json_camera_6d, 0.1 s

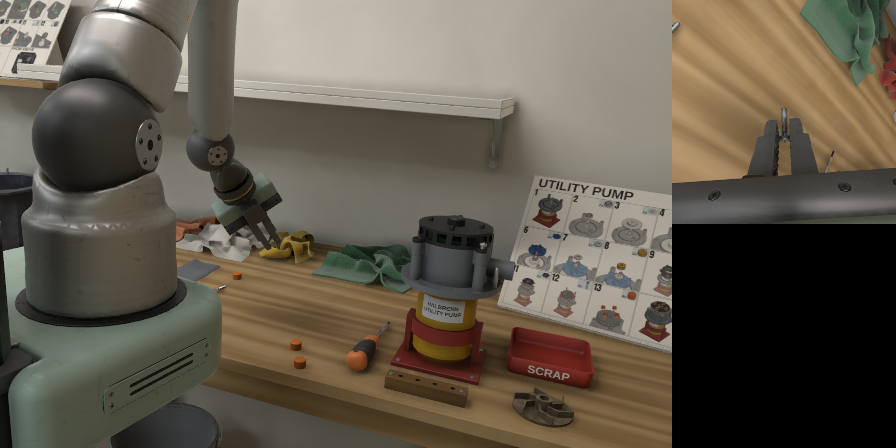R -123 29 1061, 36 68 64, 82 -56 14, 10. Base. Camera 448, 7 -97 -25
{"arm": {"position": [-0.123, 0.029, 1.061], "rotation": [-0.448, -0.477, 0.756, 0.820, -0.556, 0.135], "gripper": 0.010}, "base": [0.000, 0.000, 0.000]}

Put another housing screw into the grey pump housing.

{"arm": {"position": [-0.076, 0.013, 1.021], "rotation": [-0.642, -0.188, 0.743, 0.634, -0.675, 0.377], "gripper": 0.000}, "base": [0.000, 0.000, 0.000]}
